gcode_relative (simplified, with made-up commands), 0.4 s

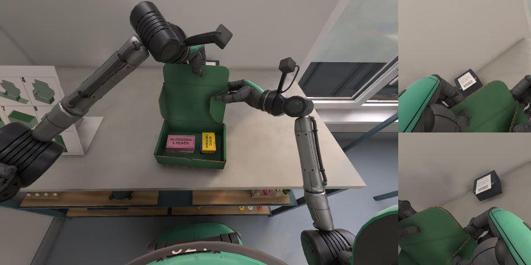R 514 -119 970, 19 92 -34, 96 -25 -13, 20, tips 15 29 124, 21 63 125, 4 65 125, -12 61 122, -28 63 109. L 537 -59 1030, 20 -24 -95, -92 28 -26, 0, tips 17 -49 118, 19 -59 125, 3 -58 124, -13 -57 121, -28 -59 109. Base. Head -6 46. Camera 135 -8 1282, 60 -7 -80, -10 -99 1

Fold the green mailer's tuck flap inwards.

T1 G91 G1 X-1.5 Y0.3 Z0.8 A0.0 B0.0 C0.0 S0.8
T1 M100 (thumb) 0.4 3.8 -0.5
T1 M100 (index) 0.0 -3.9 -0.4
T1 M100 (middle) 0.0 -2.5 0.0
T1 M100 (ring) 0.0 -0.9 0.0
T1 M100 (little) -0.1 -1.9 0.0
